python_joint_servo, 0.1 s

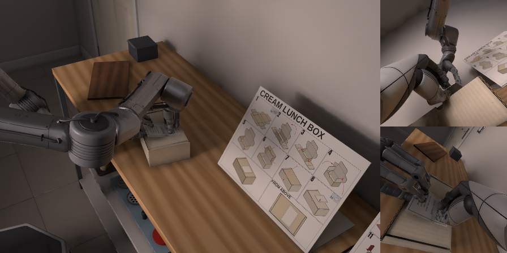R joints 70 39 -70 80 99 -52 -33, 714 -62 91, 0 0 -100, 19 98 0, 9, tips 16 38 135, 25 64 136, 7 63 135, -11 64 131. L joints 25 8 -59 78 -87 -64 101, 635 -59 105, 94 4 -34, -34 6 -94, 22, tips 15 -31 133, 25 -69 135, 7 -69 135, -12 -70 131. Torso joints 729. Base. Camera 418 -1110 920, 26 75 -60, 94 -33 0
right.servo_j([1.222, 0.683, -1.221, 1.400, 1.725, -0.899, -0.580])
right.gripper.move(0.009)
right.move_thumb(0.016, 0.038, 0.135)
right.move_index(0.025, 0.064, 0.136)
right.move_middle(0.007, 0.063, 0.135)
right.move_ring(-0.011, 0.064, 0.131)
left.servo_j([0.435, 0.134, -1.025, 1.370, -1.523, -1.121, 1.768])
left.gripper.move(0.022)
left.move_thumb(0.015, -0.031, 0.133)
left.move_index(0.025, -0.069, 0.135)
left.move_middle(0.007, -0.069, 0.135)
left.move_ring(-0.012, -0.070, 0.131)
torso.move(0.729)
base.move(0.000, 0.000, 0.000)

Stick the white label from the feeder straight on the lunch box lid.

right.servo_j([1.214, 0.679, -1.223, 1.391, 1.726, -0.895, -0.592])
right.gripper.move(0.012)
right.move_thumb(0.016, 0.037, 0.135)
right.move_middle(0.007, 0.066, 0.137)
left.servo_j([0.412, 0.137, -1.035, 1.402, -1.530, -1.129, 1.746])
left.gripper.move(0.027)
left.move_thumb(0.014, -0.026, 0.134)
left.move_index(0.025, -0.069, 0.136)
left.move_middle(0.007, -0.070, 0.135)
left.move_ring(-0.011, -0.070, 0.131)
